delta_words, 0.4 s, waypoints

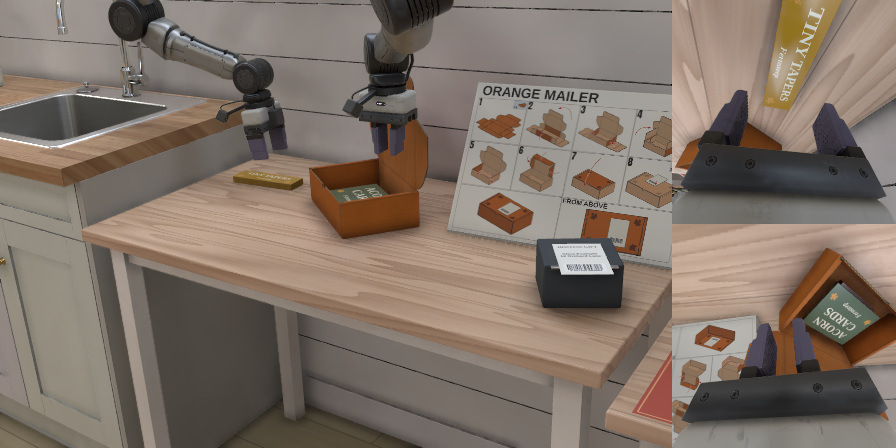R 73 428 1474, -1 100 0, -86 -1 50, 22. L -186 529 1848, 14 99 -7, 45 0 89, 76. Base. Camera 1395, -2 36 93, 100 6 0

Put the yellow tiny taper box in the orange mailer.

R right 14 up 26 near 21 ccw 16 L left 18 down 26 away 10 tipnear 1 cw 5 tipright 1 B500500500
